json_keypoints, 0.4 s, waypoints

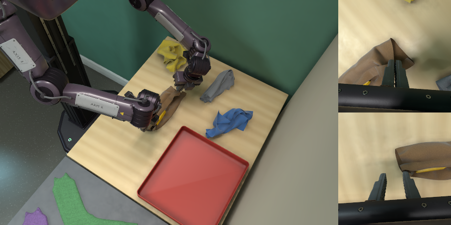R 457 -96 885, -10 0 -99, 0 100 0, 30. L 472 141 864, -33 -4 -94, 68 69 -27, 2. Base. Camera 799 -510 1957, -24 42 -88, 85 53 2
{"right": {"points": [469.2, -96.1, 1004.8, 456.6, -121.4, 885.5, 456.7, -71.0, 885.4]}, "left": {"points": [511.1, 145.9, 977.5, 479.0, 148.5, 861.4, 464.2, 133.5, 867.2]}, "base": [0.0, 0.0, 0.000]}

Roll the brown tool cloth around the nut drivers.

{"right": {"points": [469.2, -96.2, 1004.8, 456.5, -121.5, 885.5, 456.7, -71.1, 885.5]}, "left": {"points": [513.1, 144.4, 974.8, 484.2, 145.2, 857.9, 468.1, 134.8, 863.5]}, "base": [-0.1, -0.1, 0.000]}
